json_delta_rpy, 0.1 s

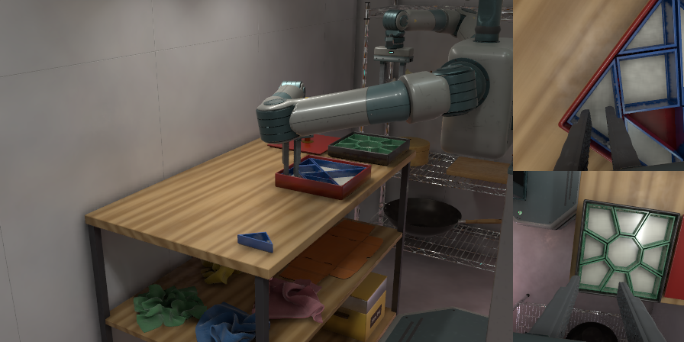R 419 -321 228, 0 0 -100, 100 -1 0, 52. L 568 153 42, 0 0 -100, -70 -71 0, 21. Base. Camera -256 1650 637, 51 -80 -33, -85 -53 -1

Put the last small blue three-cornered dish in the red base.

{"left": {"position": {"x": -3.4, "y": 9.8, "z": 13.7}, "rotation": {"roll": 0.0, "pitch": 0.0, "yaw": 0.5}}}
